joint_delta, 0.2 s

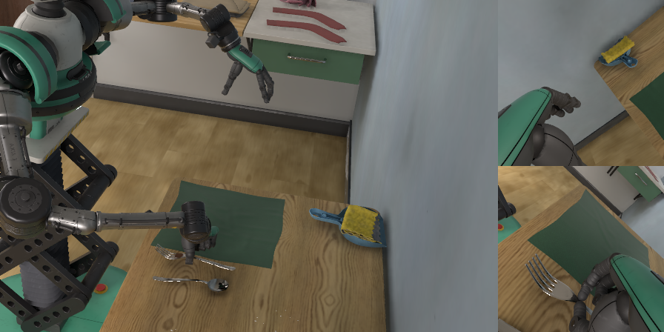R joints 45 49 -51 87 95 -71 -75, 459 -191 25, -1 0 -100, -9 100 0, 0, tips 18 37 106, 19 53 108, 6 44 67, -10 41 59, -21 40 54. L joints 71 71 -56 126 60 -79 52, 484 239 265, 0 0 -100, -100 0 0, 96, tips 15 12 123, 21 -106 124, 4 -106 125, -13 -107 122, -28 -104 102. Torso joints 244. Base. Camera 720 -1287 993, -11 84 -53, 98 19 9

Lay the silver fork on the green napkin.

R509516513554489510590500t500503499i500496498m500500499r500500500l500500499 B500500500
